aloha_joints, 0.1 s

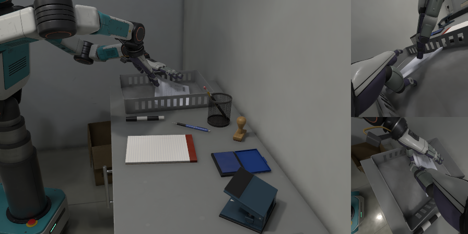R joints 120 12 -115 91 113 -53 24, 500 88 845, -37 -17 -91, 59 71 -38, 26, tips 56 104 74, 27 140 92, 4 150 98, -17 141 93, -40 119 82. L joints 26 49 -18 114 52 -45 15, 585 207 787, 31 -32 -89, -87 29 -41, 93, tips 16 -30 122, 27 -140 92, 5 -150 97, -18 -142 92, -38 -121 81. Torso joints 254. Camera 839 -1097 1349, -13 87 -47, 99 15 1
[0.459, 0.864, -0.320, 1.990, 0.913, -0.788, 0.267, 1.00, 0.016, -0.030, 0.122, 0.027, -0.140, 0.092, 0.005, -0.150, 0.097, -0.018, -0.142, 0.092, -0.038, -0.121, 0.081, 2.093, 0.209, -2.012, 1.591, 1.980, -0.923, 0.426, 0.28, 0.056, 0.104, 0.074, 0.027, 0.140, 0.092, 0.004, 0.150, 0.098, -0.017, 0.141, 0.093, -0.040, 0.119, 0.082, 0.254]

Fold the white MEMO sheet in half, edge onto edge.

[0.445, 0.850, -0.309, 2.007, 0.846, -0.796, 0.302, 1.00, 0.015, -0.029, 0.122, 0.026, -0.140, 0.092, 0.005, -0.150, 0.097, -0.018, -0.141, 0.093, -0.038, -0.121, 0.080, 2.089, 0.207, -2.012, 1.587, 1.979, -0.922, 0.423, 0.28, 0.055, 0.104, 0.075, 0.026, 0.140, 0.092, 0.004, 0.150, 0.097, -0.018, 0.141, 0.093, -0.040, 0.119, 0.082, 0.254]
